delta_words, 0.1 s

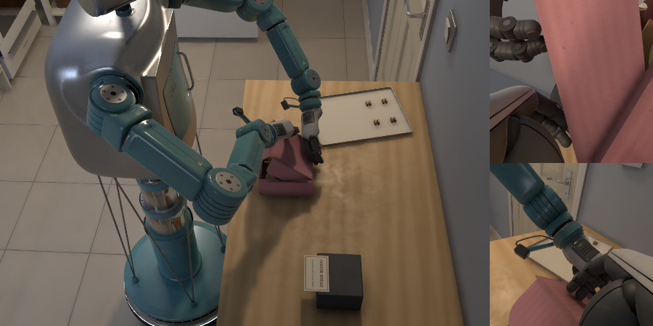R 22 1163 1094, -19 87 46, 92 -1 40, 69, tips 15 4 124, 21 88 125, 4 88 126. L 151 1252 1094, 31 87 -38, 17 34 92, 36, tips 15 -21 124, 21 -72 126, 4 -72 125. Base. Camera 1309, -4 76 65, 100 5 0

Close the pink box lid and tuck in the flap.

R right 1 down 9 tipaway 2 tipright 3 close 2t500502500i500500500m500499500 L right 0 tipaway 0t500500500i500500500m500500500 B500500500
